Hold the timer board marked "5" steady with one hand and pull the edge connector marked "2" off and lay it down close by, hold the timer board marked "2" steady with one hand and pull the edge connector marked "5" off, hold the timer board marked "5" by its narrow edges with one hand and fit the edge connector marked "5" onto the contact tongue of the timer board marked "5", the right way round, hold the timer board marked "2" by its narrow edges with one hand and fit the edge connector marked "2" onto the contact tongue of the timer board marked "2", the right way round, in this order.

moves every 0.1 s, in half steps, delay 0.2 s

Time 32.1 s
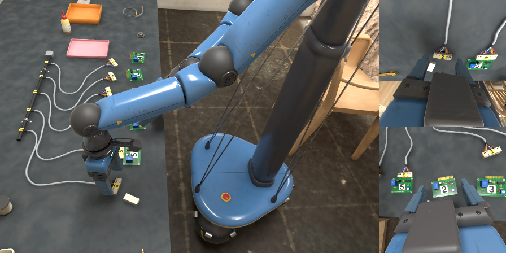C548 R475684426431571484477500597088e559622500 L465686361515599497516500599069e528608394

R500520500 L499518502
R500524500 L500524500500498500500
R500524500 L500524500
R501520498 L500518500
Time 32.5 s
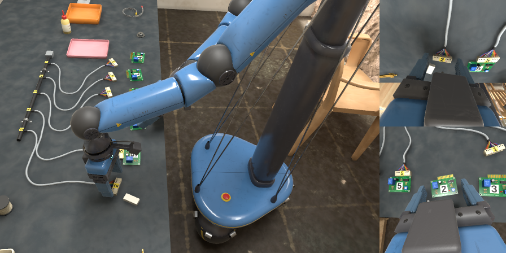C548 R475687426431571483476500597088e558622499 L465689362515599497516500599069e527607393

R501512498 L500512500
R502506501 L500508500
hold
hold
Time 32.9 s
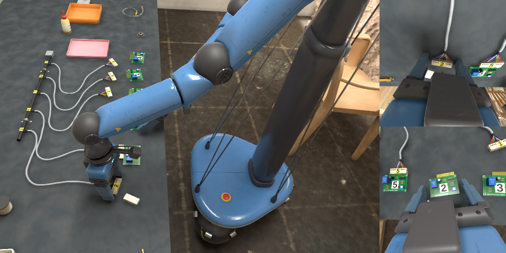C548 R475691426431571483476500597088e557622498 L465693361515599498515500599069e525605392

R500500500500500500475 L502498501500500500472
hold
L500500500
hold
